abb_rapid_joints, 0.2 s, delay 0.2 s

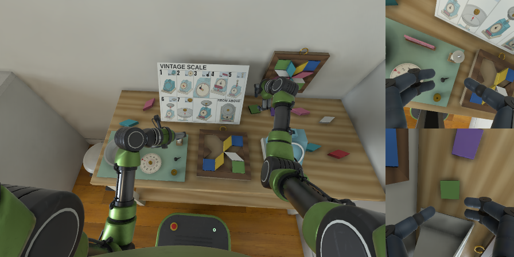R joints 10 28 74 24 -59 147, 727 -289 883, 15 3 -99, -94 -31 -15, 48, tips 0 -33 130, 12 32 131, -12 32 131. L joints -2 -14 134 43 -83 110, 443 123 941, 37 -10 -92, 25 -95 20, 48, tips 0 33 130, 12 -32 131, -12 -32 131. Torso joints 630. Base. Camera 102 5 1621, 51 4 -86, 7 -100 0
T_ROB_R: MoveAbsJ [10.0,28.0,74.2,23.7,-58.9,146.8], vmax, fine, tool0;
T_ROB_R: g_MoveTo 48.0;
T_ROB_R: Set_thumb [0.0,-33.1,129.5];
T_ROB_R: Set_index [11.5,32.0,130.6];
T_ROB_R: Set_middle [-11.5,32.0,130.6];
T_ROB_L: MoveAbsJ [-1.7,-14.4,133.7,42.7,-83.0,109.9], vmax, fine, tool0;
T_ROB_L: g_MoveTo 48.1;
T_ROB_L: Set_thumb [0.0,33.0,129.7];
T_ROB_L: Set_index [11.5,-32.2,130.5];
T_ROB_L: Set_middle [-11.5,-32.2,130.6];
Set_torso [630.4];
Set_base [0.0,0.0,0.0];

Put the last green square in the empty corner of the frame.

T_ROB_R: MoveAbsJ [8.9,36.3,56.4,17.6,-56.1,152.3], vmax, fine, tool0;
T_ROB_R: g_MoveTo 48.3;
T_ROB_R: Set_thumb [0.0,-33.5,129.4];
T_ROB_R: Set_index [11.5,32.5,130.5];
T_ROB_R: Set_middle [-11.5,32.5,130.5];
T_ROB_L: MoveAbsJ [-1.7,-14.5,133.7,42.7,-83.0,109.9], vmax, fine, tool0;
T_ROB_L: g_MoveTo 48.4;
T_ROB_L: Set_index [11.5,-31.9,130.6];
T_ROB_L: Set_middle [-11.5,-31.9,130.6];
Set_base [-0.1,0.1,0.0];
